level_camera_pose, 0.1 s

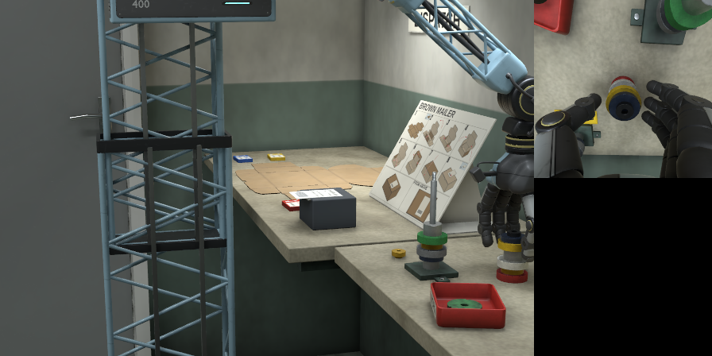R 470 436 1485, -1 100 1, -22 -2 97, 73, tips 0 -49 176, 30 47 178, 0 47 178, -30 47 178. Base. Camera 511, 0 20 98, 100 1 0
R617609621499600501478498597073t500500500i500500500m500500500r500500500 B500500500

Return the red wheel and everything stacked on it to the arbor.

R617616621499600501478499597073
